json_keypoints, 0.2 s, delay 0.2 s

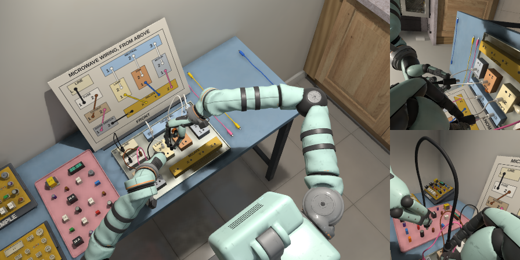R 512 -23 230, -36 56 -74, 82 57 4, 0, tips 13 31 104, 13 49 105, 6 38 53. L 507 59 232, 64 11 -76, -17 99 0, 2, tips 13 -29 104, 13 -48 105, 5 -38 53. Base. Camera 7 159 1289, 42 -23 -88, -57 -82 -6
{"right": {"points": [555.3, -90.7, 318.7, 503.6, -28.8, 229.2, 520.4, -17.1, 230.0], "thumb": [12.6, 30.5, 104.1], "index": [13.2, 49.4, 105.2], "middle": [5.8, 37.8, 53.1]}, "left": {"points": [430.1, 45.9, 323.2, 505.2, 69.7, 232.0, 508.9, 48.4, 232.1], "thumb": [12.8, -29.0, 104.2], "index": [13.4, -48.5, 105.2], "middle": [5.2, -37.9, 53.1]}, "base": [0.0, 0.0, 0.000]}

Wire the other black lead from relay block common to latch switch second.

{"right": {"points": [554.4, -88.4, 308.6, 503.2, -27.0, 218.6, 519.5, -15.5, 219.4], "thumb": [14.2, 43.4, 99.3], "index": [15.2, 36.5, 100.2], "middle": [5.8, 37.8, 52.9]}, "left": {"points": [429.4, 47.9, 312.3, 504.8, 70.8, 221.1, 508.2, 51.0, 221.2], "thumb": [13.9, -39.3, 101.2], "index": [15.3, -38.5, 102.1], "middle": [5.1, -37.9, 52.9]}, "base": [-0.1, 0.2, 0.000]}
